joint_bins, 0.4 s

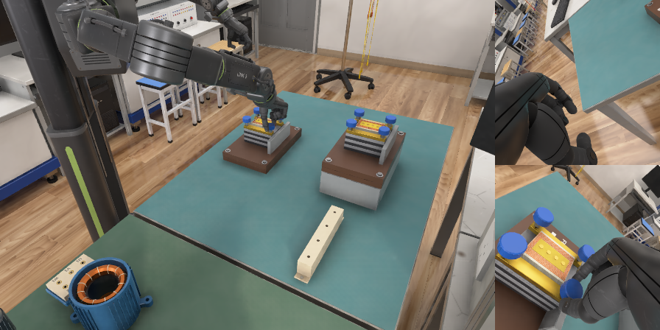R joints 95 56 -122 108 82 -26 4, 498 -182 108, -1 1 -100, 64 76 0, 11, tips 13 23 105, 13 57 106, 6 37 59, -8 34 54, -18 32 49. L joints 102 82 -115 125 65 -44 30, 454 289 181, 0 0 -100, -93 38 0, 16, tips 14 -20 90, 14 -59 92, 5 -36 62, -8 -34 55, -18 -33 50. Torso joints 739. Base. Camera 354 -1074 617, 7 81 -58, 99 -11 -3

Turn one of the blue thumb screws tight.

128 128 128 128 128 128 128 40 118 129 128 137 127 128 128 128 128 128 128 128 128 128 128 128 128 128 128 128 128 128 49 128 128 128 128 128 128 128 128 128 128 128 128 128 128 128 128 128 128 128
